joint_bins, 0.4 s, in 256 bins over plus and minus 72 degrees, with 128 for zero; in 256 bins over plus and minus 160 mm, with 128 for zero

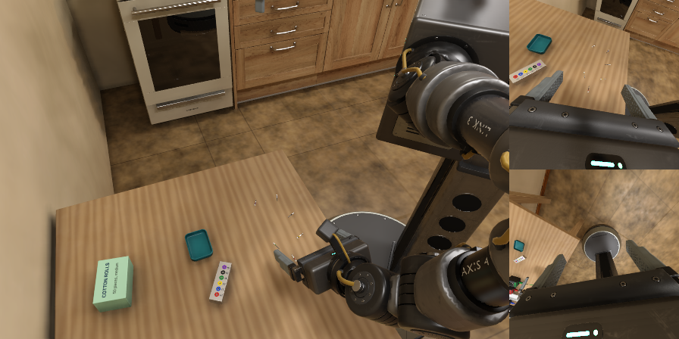R joints 147 -3 -120 91 -53 57 -172, 457 0 361, 0 0 -100, 0 -100 0, 110. L joints 32 124 -115 136 24 25 -137, 191 441 99, 63 -52 -57, -64 -77 0, 107. Torso joints 668. Camera 128 812 691, 29 -63 -73, -91 -41 -1

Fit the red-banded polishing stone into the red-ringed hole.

128 128 128 128 128 128 128 255 131 117 125 125 130 121 126 106 128
